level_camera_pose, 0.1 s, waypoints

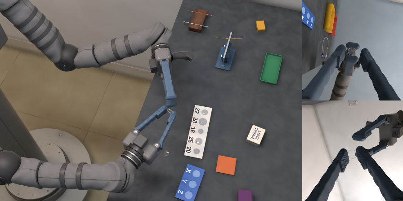R -13 1179 642, 59 0 81, -81 0 59, 17. L -2 1180 694, 15 0 -99, 0 -100 0, 30. Camera 2169, -5 86 50, 100 5 0
R497795410559500581419500559017 L499795424515500401500400500030

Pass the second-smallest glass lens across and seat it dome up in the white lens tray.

R497795411559501581419500559014 L501795417515498401501400502030
